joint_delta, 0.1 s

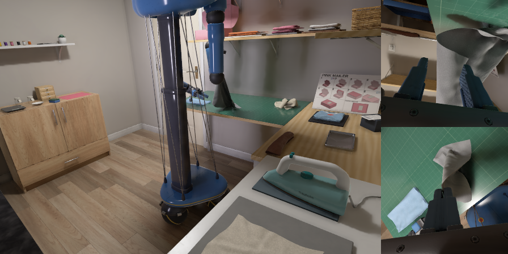R joints -45 -9 143 -22 -110 -112, 358 -52 1140, 50 0 -87, -50 -82 -29, 2. L joints 17 -7 73 67 -98 -118, 340 85 909, 1 -95 -31, 100 0 0, 50. Torso joints 840. Base. Camera -1202 -1094 1380, 70 62 -36, 65 -76 -6

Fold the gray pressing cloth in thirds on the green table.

R500500500500500500503 B500500500
